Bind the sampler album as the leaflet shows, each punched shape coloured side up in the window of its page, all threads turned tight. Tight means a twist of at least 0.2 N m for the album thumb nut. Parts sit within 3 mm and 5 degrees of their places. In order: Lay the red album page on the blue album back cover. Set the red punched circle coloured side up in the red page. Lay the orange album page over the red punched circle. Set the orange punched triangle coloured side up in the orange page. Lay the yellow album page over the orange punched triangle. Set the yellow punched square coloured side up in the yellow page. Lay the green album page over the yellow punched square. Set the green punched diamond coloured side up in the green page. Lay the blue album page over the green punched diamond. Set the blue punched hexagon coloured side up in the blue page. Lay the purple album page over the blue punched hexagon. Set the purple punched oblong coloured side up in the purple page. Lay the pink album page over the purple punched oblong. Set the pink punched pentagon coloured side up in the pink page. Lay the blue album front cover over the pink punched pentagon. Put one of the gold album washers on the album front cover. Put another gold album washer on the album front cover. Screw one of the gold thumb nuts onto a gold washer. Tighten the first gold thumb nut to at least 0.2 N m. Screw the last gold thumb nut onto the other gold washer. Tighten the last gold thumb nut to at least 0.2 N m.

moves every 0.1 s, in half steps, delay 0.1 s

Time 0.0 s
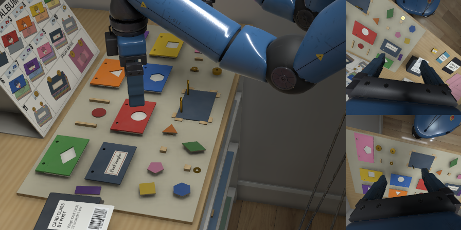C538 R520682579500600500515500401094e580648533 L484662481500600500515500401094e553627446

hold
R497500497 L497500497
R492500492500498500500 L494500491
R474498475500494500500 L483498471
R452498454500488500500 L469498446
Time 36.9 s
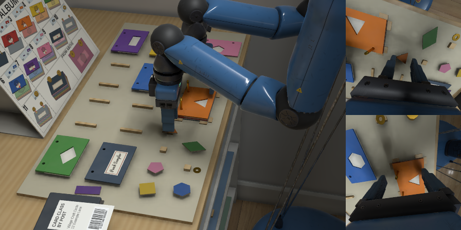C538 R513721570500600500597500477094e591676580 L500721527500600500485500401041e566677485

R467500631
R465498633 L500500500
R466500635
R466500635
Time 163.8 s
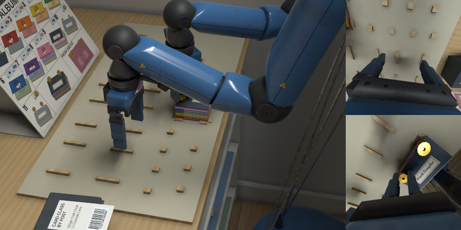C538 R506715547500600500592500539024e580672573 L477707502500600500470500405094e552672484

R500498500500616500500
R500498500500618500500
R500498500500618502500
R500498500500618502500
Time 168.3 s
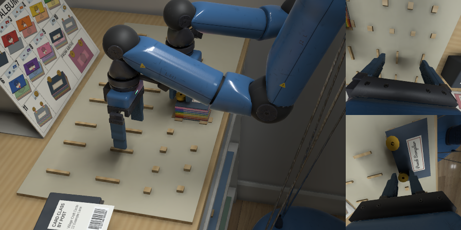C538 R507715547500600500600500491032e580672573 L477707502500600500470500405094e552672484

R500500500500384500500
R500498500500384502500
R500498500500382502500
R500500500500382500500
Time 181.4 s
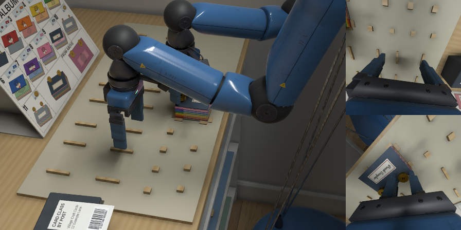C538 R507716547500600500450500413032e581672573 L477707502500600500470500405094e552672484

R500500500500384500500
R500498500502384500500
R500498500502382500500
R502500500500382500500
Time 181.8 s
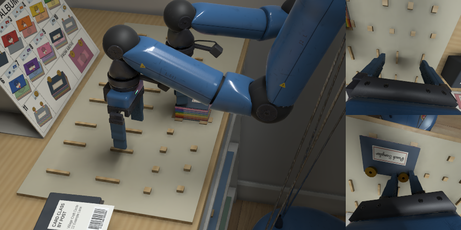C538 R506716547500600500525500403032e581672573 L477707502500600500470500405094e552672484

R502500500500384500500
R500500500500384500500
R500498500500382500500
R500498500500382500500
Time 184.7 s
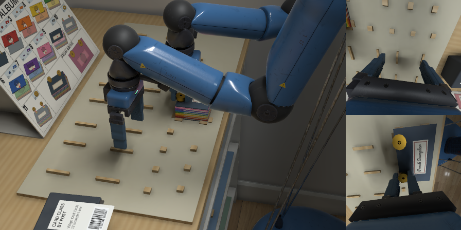C538 R507716547500600500597500474024e580672573 L477707502500600500470500405094e552672484

R500500500500616500500
R500500500500616500500
R500500500500618502500
R500500500500618502500
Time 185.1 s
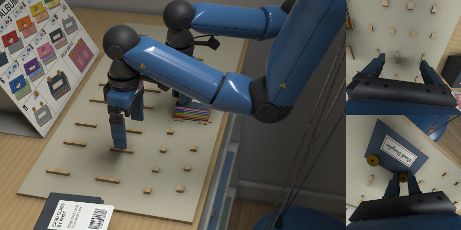C538 R507716547500600500541500409024e580672573 L477707502500600500470500405094e552672484

R500500500500618500500
R500500500500618500500
R500500500500616500500
R500500500500616500500
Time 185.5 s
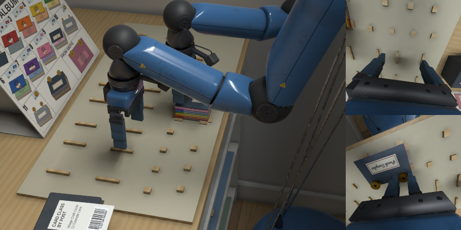C538 R507716547500600500445500416024e581672573 L477707502500600500470500405094e552672484

R500500500500618500500
R500500500500616500500
R500500500500616500500
R500500500500618500500
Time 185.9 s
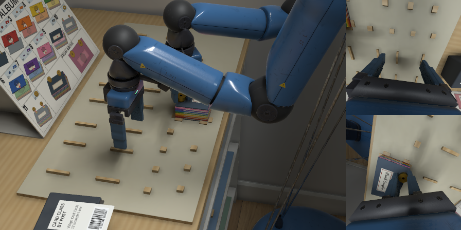C538 R507716547500600500402500479024e581672573 L477707502500600500470500405094e552672484

R500500500500618500500
R500500500500614500500
R500500500500594500500
R500500500500568500510
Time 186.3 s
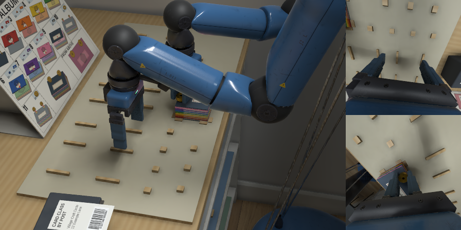C538 R507716547500600500421500562024e581672573 L477707502500600500470500405094e552672484

R500500500500536500508
R500500500500512500500
hold
hold
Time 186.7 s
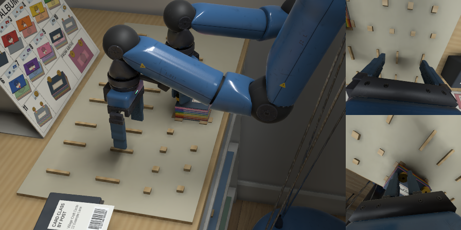C538 R506716547500600500445500584030e581672573 L477707502500600500470500405094e552672484

hold
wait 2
R500498500500480500500
R500498500500454500500
R500500500500422500500
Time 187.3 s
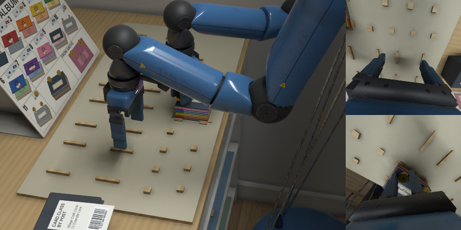C538 R506716547500600500440500580032e581672573 L477707502500600500470500405094e552672484

R502500500500398500500
R502500500500386500500
R500500500500382500500
R500500500500382500500
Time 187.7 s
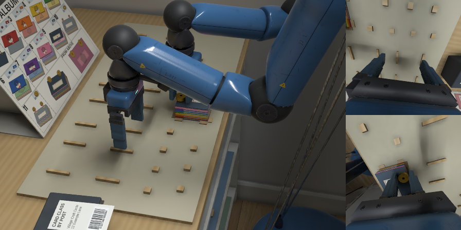C538 R507716547500600500402500522032e581672573 L477707502500600500470500405094e552672484

R500498500500384500500
R500498500500384500500
R500500500500382500500
R500500500500382500500
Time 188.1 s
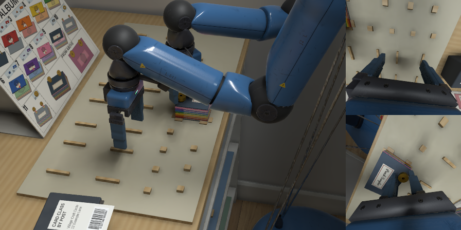C538 R506716547500600500422500438032e581672573 L477707502500600500470500405094e552672484

R500500502500384500500
R500500502500384500500
R502500500500384500500
R502498500500382500500
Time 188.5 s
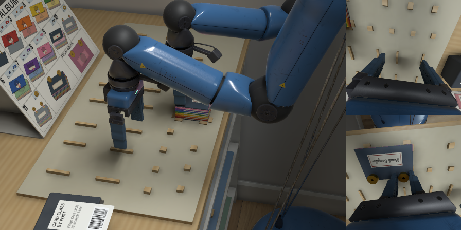C538 R506716547500600500499500400032e581672573 L477707502500600500470500405094e552672484

R500498500500382500500
R500500500500384500500
R500500500500390500500
R500500500500412500500
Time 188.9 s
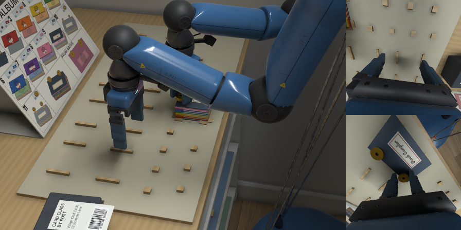C538 R507716547500600500577500436032e581672573 L477707502500600500470500405094e552672484

R500500500500440502468
R500498500500470502500
hold
hold
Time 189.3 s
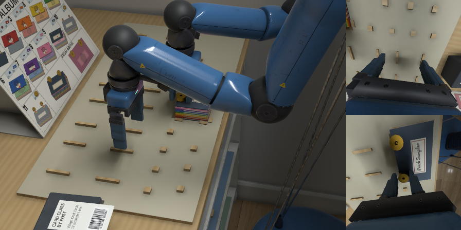C538 R507716547500600500598500480025e581672573 L477707502500600500470500405094e552672484

R500500500500500500500
hold
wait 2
R500500500500506500500
R500500500500516500500
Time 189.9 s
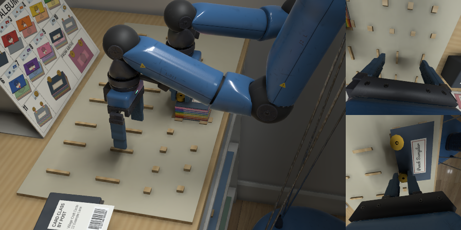C538 R507716547500600500598500479024e581672573 L477707502500600500470500405094e552672484

R500500500500538498500
R500500500500564498500
R500500500500588500500
R500500500500606500500
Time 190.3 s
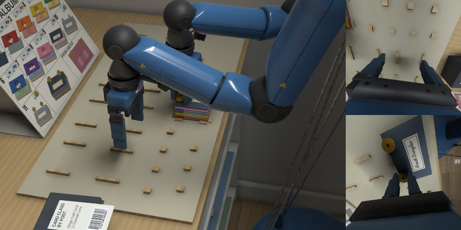C538 R507716547500600500588500453024e581672573 L477707502500600500470500405094e552672484

R500500500500614500500
R500500500500616500500
R500500500500616500500
R500500500500618500500
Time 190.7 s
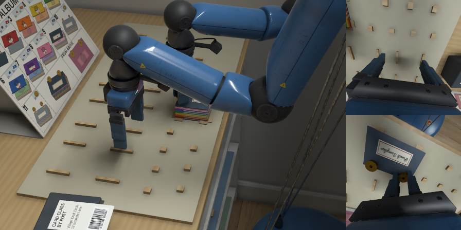C538 R507716547500600500524500403024e581672573 L477707502500600500470500405094e552672484

R500500500498618500500
R500500500498616500500
R500500500500616500500
R500500500500612500500
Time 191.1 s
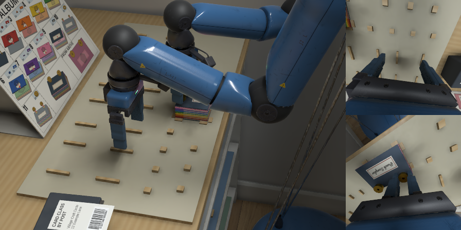C538 R507716547500600500440500420024e581672573 L477707502500600500470500405094e552672484

R500500500498598500500
R500500500500578500500
R500500500500550500500
R500500500500526502500
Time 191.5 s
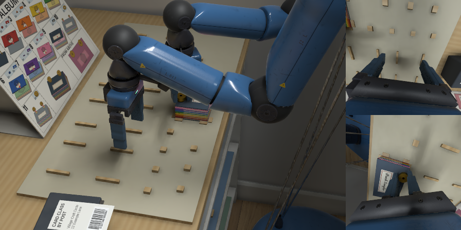C538 R507716547501600500402501480024e580672573 L477707502500600500470500405094e552672484

R500500500500512502500
hold
R500500500500502500500
hold
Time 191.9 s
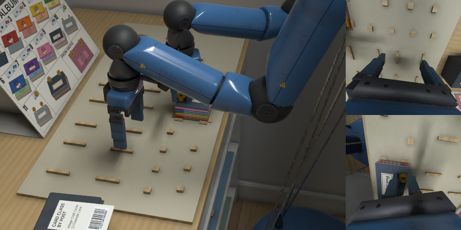C538 R507716547500600500400500492024e581672573 L477707502500600500470500405094e552672484

R500500500500504500500
R500500500500514500500
R500500500500524500500
R500500500500530500500
R500500500500530500500
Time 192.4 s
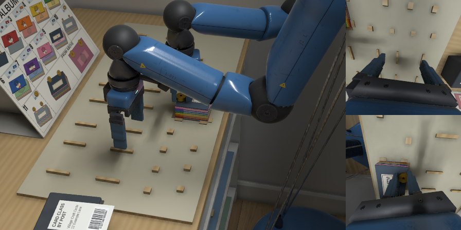C538 R507716547500600500400500500024e581672573 L477707502500600500470500405094e552672484

R500500500500518500500
hold
R500500500500504500500
hold
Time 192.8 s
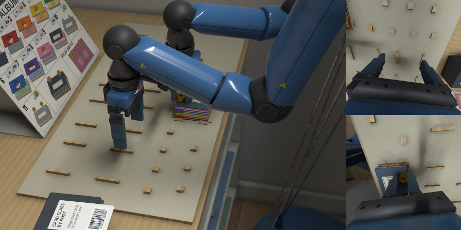C538 R507716547500600500401500513024e580672573 L477707502500600500470500405094e552672484

hold
R500500500500502500510
R500500500500502500509
hold
hold
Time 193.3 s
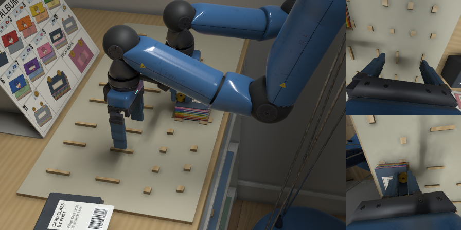C538 R507716547500600500401500514028e580672573 L477707502500600500470500405094e552672484

hold
hold
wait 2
R500488500
R500474502
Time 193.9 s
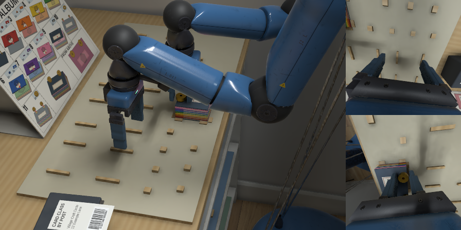C538 R506715547500600500401500514033e580672573 L477707502500600500470500405094e552672484

R502466508
R501466520
R500478551
R499492584500500500540
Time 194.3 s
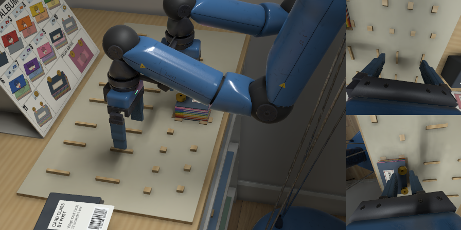C538 R506709550500600500401500514033e580672573 L477707502500600500470500405094e552672484

R500500615500500500540
R500500633500500500540
R499500640500500500540
R499500640502500500540
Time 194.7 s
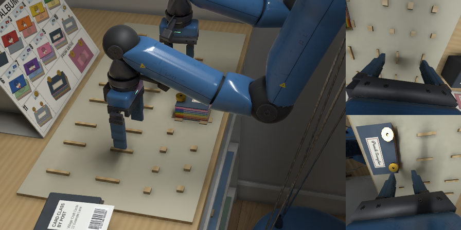C538 R506709576500600499401500514050e582673580 L477707502500600500470500405094e552672484

R498500640502500500537
R499500638
R498500624
R500500605
